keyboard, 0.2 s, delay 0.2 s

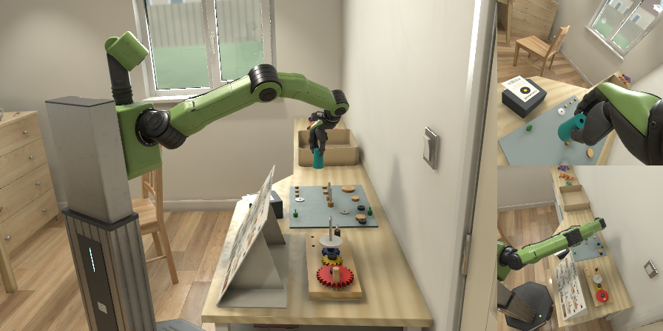R 226 468 1480, -1 100 1, -30 -2 95, 24, tips 14 28 124, 24 66 125, 6 67 125, -10 43 55. Base. Camera 737, -2 32 95, 100 6 0

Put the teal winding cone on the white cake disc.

> x15 B 0 0 -6.6
